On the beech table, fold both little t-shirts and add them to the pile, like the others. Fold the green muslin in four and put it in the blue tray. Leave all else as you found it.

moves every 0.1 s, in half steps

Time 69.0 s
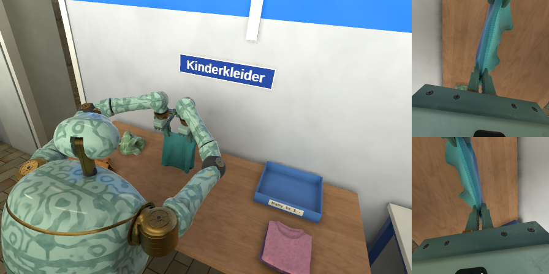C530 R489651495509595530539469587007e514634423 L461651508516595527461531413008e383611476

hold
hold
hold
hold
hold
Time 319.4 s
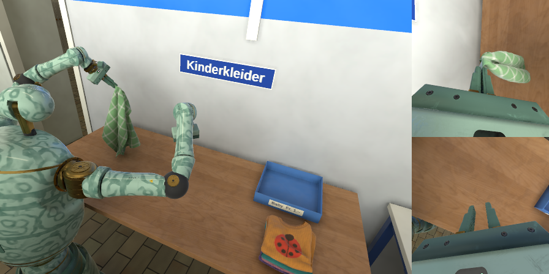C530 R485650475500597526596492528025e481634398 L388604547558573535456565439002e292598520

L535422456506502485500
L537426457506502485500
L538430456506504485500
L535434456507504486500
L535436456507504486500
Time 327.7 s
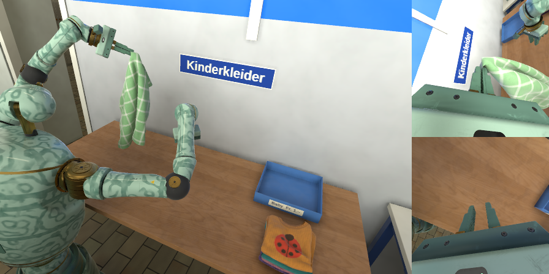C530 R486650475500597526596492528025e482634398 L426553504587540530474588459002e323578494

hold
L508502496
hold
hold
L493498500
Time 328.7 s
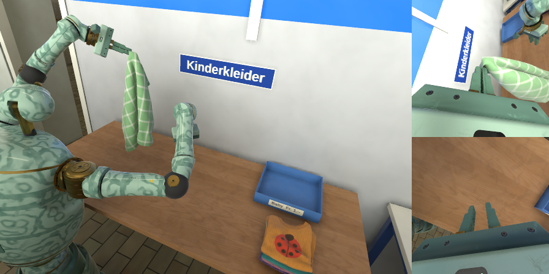C530 R485650475500597526596492528025e481634398 L424552505587539530475588459002e322578495

hold
hold
hold
hold
hold
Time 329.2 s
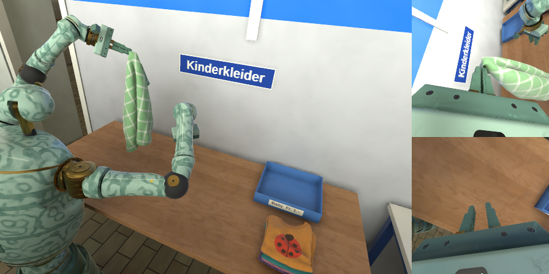C530 R485650475500597526596492528025e481634399 L424552505587539530475588459002e322578495

hold
hold
hold
hold
hold
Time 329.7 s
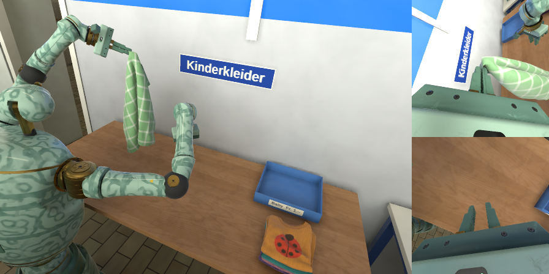C530 R485650475500597526596492528025e481634399 L424552505587539530475588459002e322578495

hold
hold
hold
hold
hold
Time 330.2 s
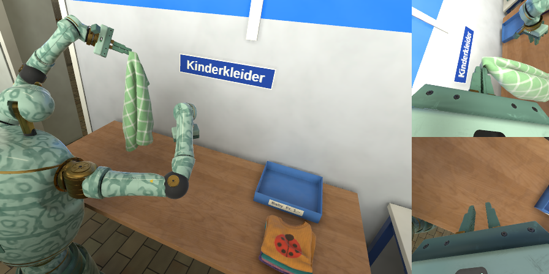C530 R485650475500597526596492528025e481634399 L424552505587539530475588459002e322578495

hold
hold
hold
hold
hold
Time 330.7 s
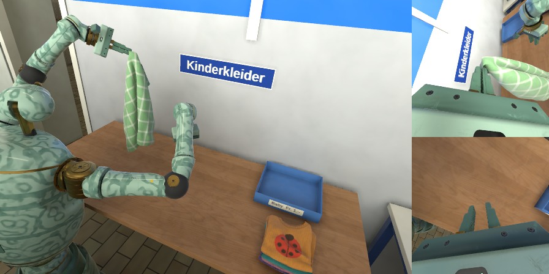C530 R485650475500597526596492528025e481634399 L424552505587539530475588459002e322578495

hold
hold
hold
hold
hold
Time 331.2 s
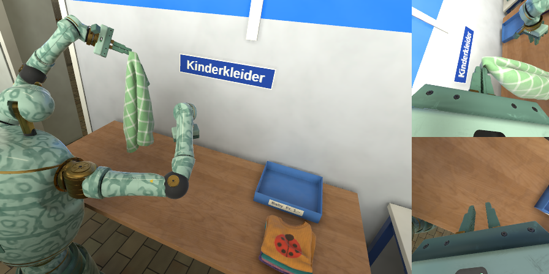C530 R485650475500597526596492528025e481634399 L424552505587539530475588459002e322578495

hold
hold
hold
hold
hold
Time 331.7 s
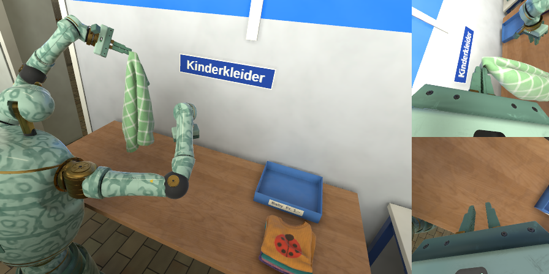C530 R485650475500597526596492528025e481634399 L424552505587539530475588459002e322578495

hold
hold
hold
hold
hold
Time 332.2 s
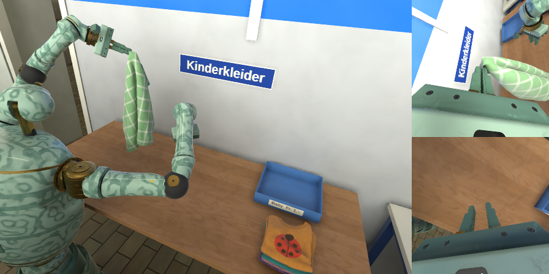C530 R485650475500597526596492528025e481634399 L424552505587539530475588459002e322578495

hold
hold
hold
hold
L515540489497500501500
L530582482493500503500
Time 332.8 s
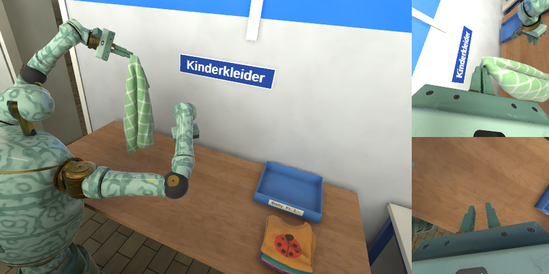C530 R485650475500597526596492528025e481634399 L426558504587540530475587457002e322579496

L533598481492500504500
L527592482492500504500e500520524
L520586482492502504500e498518520
L514582483492502504500
L510578490492500504500
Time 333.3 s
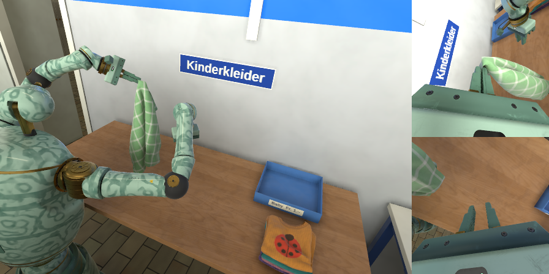C530 R485650475500597526596492528025e481634399 L432583500585545527472583451002e322585503

L507572493492500504500
L500568493492500504500
L493564495492500504500
L486558500492500504500
L475552505492500504500
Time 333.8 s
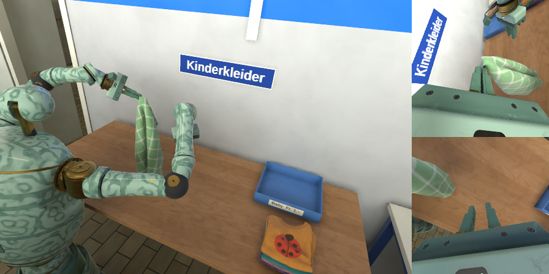C530 R485650475500597526596492528025e482634399 L431600499584550523469578446002e320591509

L455546513491500506500
L435544520491498506500
L420542527493498507500
L415540528493498507500e419516529
L417542528493498507500e421516523
